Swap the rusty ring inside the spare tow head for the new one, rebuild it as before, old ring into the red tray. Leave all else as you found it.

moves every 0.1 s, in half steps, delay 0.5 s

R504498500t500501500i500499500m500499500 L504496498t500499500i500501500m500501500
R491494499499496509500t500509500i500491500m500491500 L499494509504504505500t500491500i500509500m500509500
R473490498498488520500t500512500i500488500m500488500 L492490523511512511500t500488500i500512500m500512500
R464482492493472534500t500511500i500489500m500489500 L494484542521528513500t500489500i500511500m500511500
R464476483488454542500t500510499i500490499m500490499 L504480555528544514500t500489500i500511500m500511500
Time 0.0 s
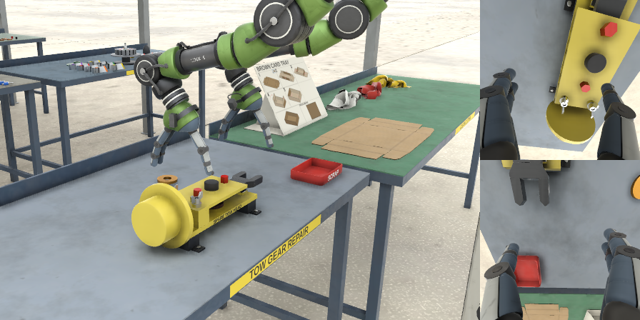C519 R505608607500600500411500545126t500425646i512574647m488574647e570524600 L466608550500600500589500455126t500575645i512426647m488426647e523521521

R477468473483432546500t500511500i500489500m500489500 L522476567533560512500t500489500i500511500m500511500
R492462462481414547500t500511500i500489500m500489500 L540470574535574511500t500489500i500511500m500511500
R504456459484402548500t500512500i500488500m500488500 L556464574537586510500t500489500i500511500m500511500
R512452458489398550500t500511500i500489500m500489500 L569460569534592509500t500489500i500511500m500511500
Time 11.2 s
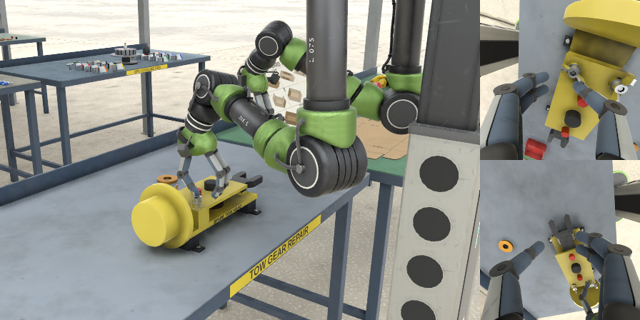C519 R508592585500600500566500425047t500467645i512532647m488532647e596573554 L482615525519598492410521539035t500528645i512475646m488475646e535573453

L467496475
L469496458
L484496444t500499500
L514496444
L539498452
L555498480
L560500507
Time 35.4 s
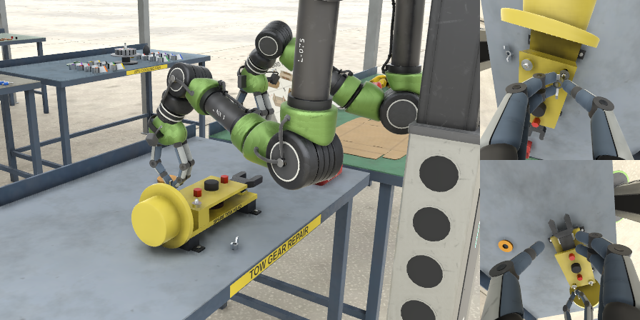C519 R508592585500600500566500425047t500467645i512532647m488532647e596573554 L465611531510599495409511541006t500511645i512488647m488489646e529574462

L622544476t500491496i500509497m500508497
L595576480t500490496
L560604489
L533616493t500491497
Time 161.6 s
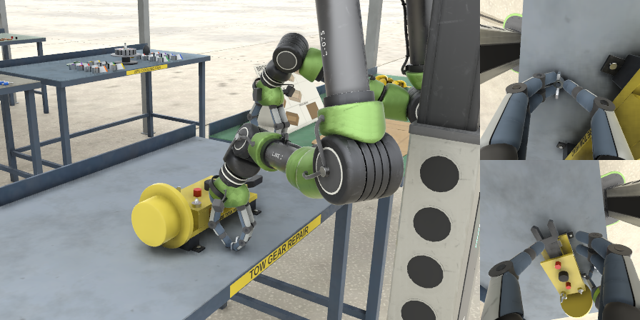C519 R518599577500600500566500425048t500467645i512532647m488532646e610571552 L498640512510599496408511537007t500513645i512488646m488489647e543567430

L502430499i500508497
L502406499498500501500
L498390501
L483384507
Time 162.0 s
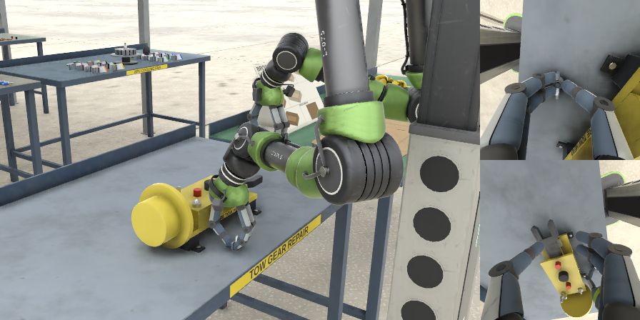C519 R518599577500600500566500425048t500467645i512532647m488532646e610571552 L498638512510599496408511537005t500511644i512488646m488489646e543566430

L465392515
L435420528500502500500
L413450541
L403476544500504500500
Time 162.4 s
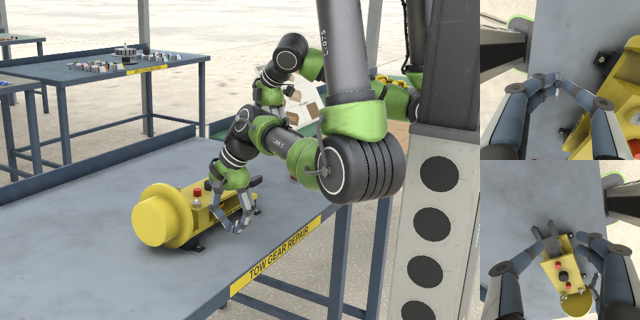C519 R518599577500600500566500425048t500467645i512532647m488532646e610571552 L497626512509599496408510537005t500511644i512488646m488489646e543566429

L408492541
L431506528
L457514518
L479514507
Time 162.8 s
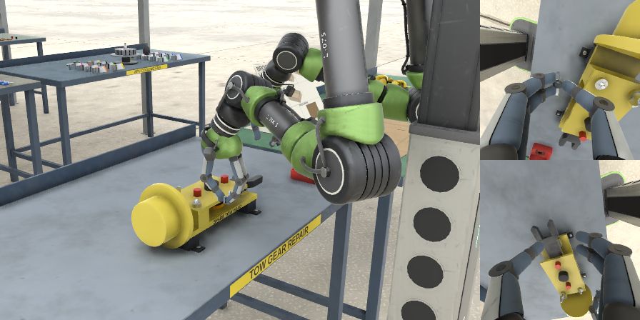C519 R518599577500600500566500425048t500467645i512532647m488532646e610571552 L490611516510599496408510538005t500511644i512488646m488489646e543569438

hold
hold
hold
L502500499
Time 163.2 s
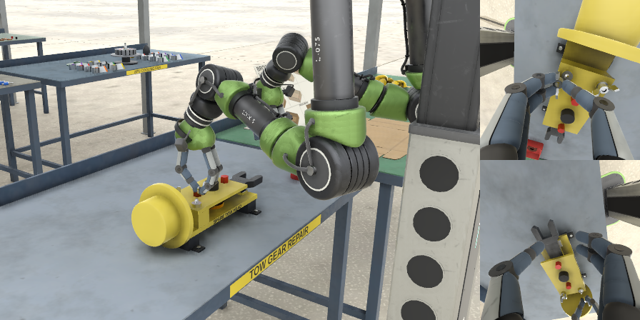C519 R517599578500600500566500425048t500467645i512532647m488532646e610571552 L477611522510599496408511539005t500511644i512488646m488489646e538572449

hold
hold
hold
hold
L501504502497500499500
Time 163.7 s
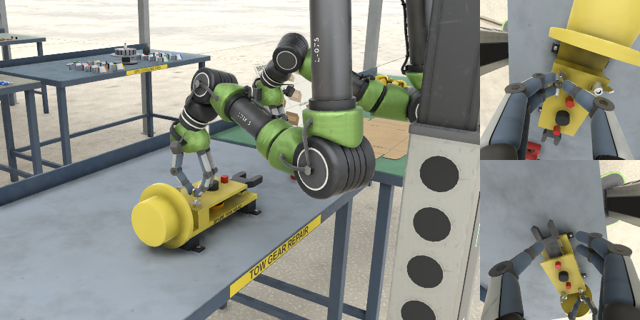C519 R518599577500600500566500425048t500467645i512532647m488532646e610571552 L476613522509599496408510539005t500511644i512488646m488489646e538572450

L501506502494500497500
L501506502
hold
L500506500
L502508499
L502512499
L502510499
L502508499
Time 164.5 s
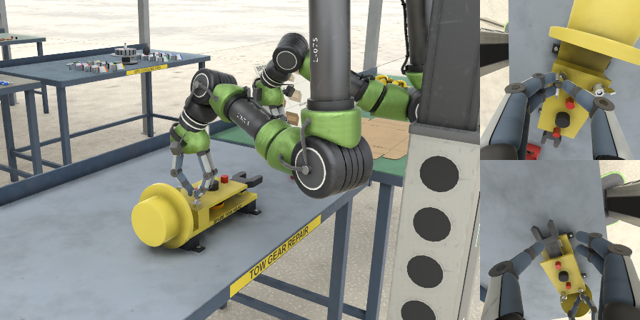C519 R518599577500600500566500425048t500467645i512532647m488532646e610571552 L476614522511599493409512538005t500511644i512488646m488489646e537572451

hold
hold
hold
hold
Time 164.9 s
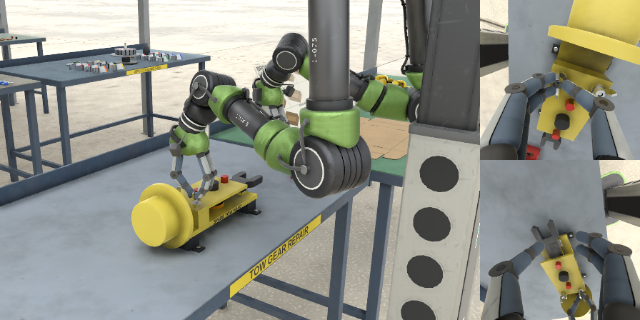C519 R518599577500600500566500425048t500467645i512532647m488532646e610571552 L476615522511599493409513538005t500511644i512488646m488489646e537572451

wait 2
Lt500496498i500504498m500503499
Lt500501500i500501500m500501500
Lt500502500i500498500m500498500
Lt500502500i500497500m500497500
Lt500503500i500496500m500496500
Lt500508500i500491500m500491500
Lt500512500i500489500m500488500
Li500491500
hold
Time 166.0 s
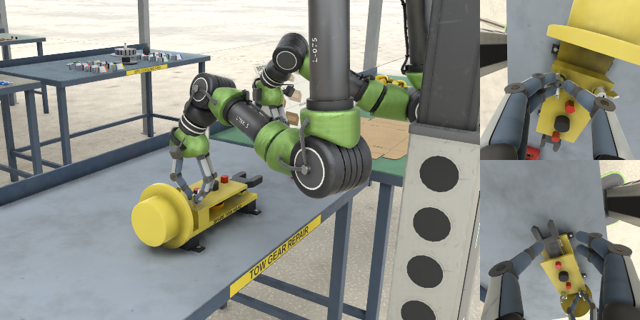C519 R518599577500600500566500425048t500467645i512532647m488532646e610571552 L476616522511599493409513538009t500514645i512486646m488488646e537572451

hold
L504494502500500496500
L509484508497500486500
L519480512497500483500
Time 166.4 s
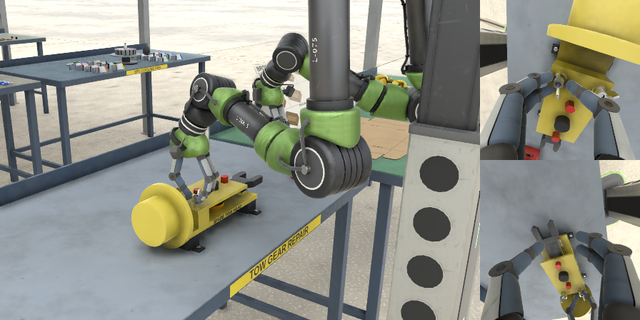C519 R518599577500600500566500425048t500467645i512532647m488532646e610571552 L476616522511599493409513538026t500522645i512478646m488479646e537572451

L530484515
L542490508
L555496499500500496500
L557498479
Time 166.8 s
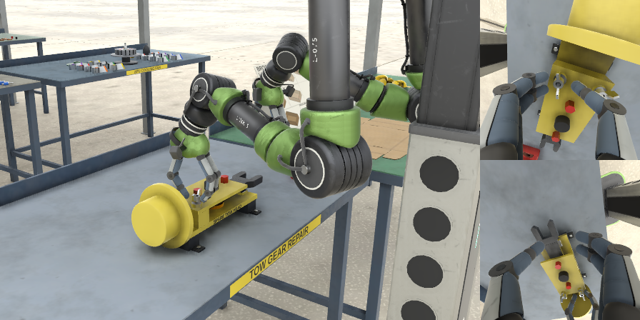C519 R518599577500600500566500425048t500467645i512532647m488532646e610571552 L476616523512599493409514538034t500526645i512474646m488475646e536573452

L545498458t500500501
L522500446500500500500
L492500442t500497500
L467500454
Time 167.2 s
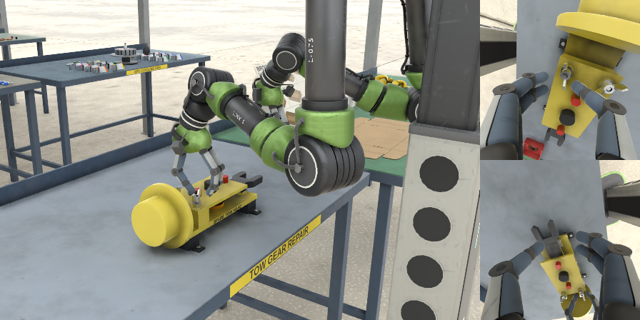C519 R517599578500600500566500425048t500467645i512532647m488532646e610571552 L481613525518598492410520538034t500526645i512474646m488475646e535573453

L447500475
L445502504t500499500
L452502532
L476502551t500504501
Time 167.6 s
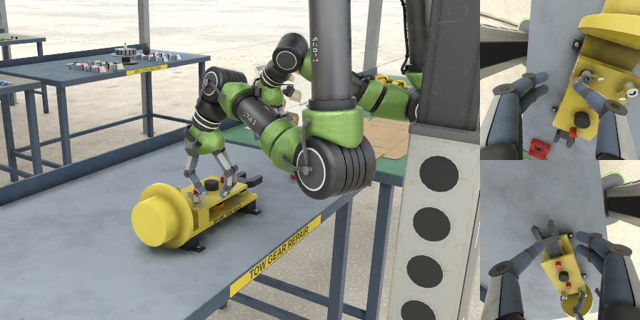C519 R518599578500600500566500425048t500467645i512532647m488532646e610571552 L487613519519598492410521538037t500529646i512474646m488475646e540571446

L505502557t500505501
L533500546t500505501
L555500524t500504501
L559498494
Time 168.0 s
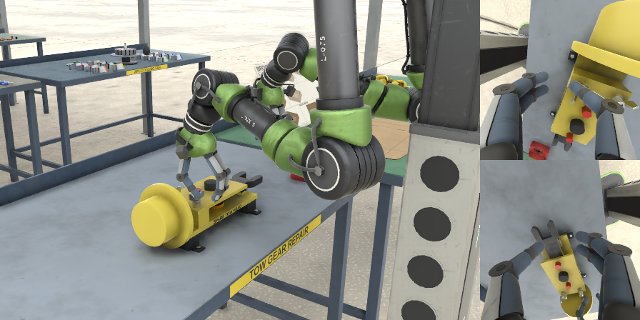C519 R518599577500600500566500425048t500467645i512532647m488532646e610571552 L480613516519598492410521538030t500522645i512474646m488475646e539572450

L548498463
L522500446t500497499
L491500440t500496499
L463502452t500495499
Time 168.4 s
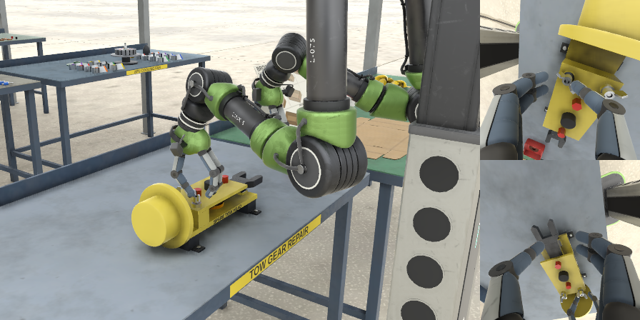C519 R517599577500600500566500425048t500467645i512532647m488532646e610571552 L480614523519598491410521538036t500528646i512474646m488475646e535573452

L445500476
L443502505t500498499
L452502532t500501500
L476502551t500504501
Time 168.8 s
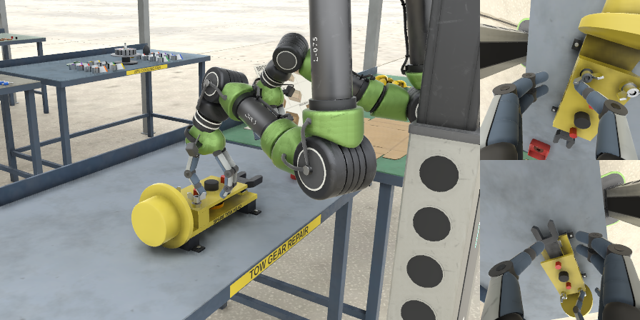C519 R518599578500600500566500425048t500467645i512532647m488532646e610571552 L487613520519598492410521539038t500530646i512474646m488475646e540571446

L505500557
L534500547t500505501
L555500524t500504501
L558498492
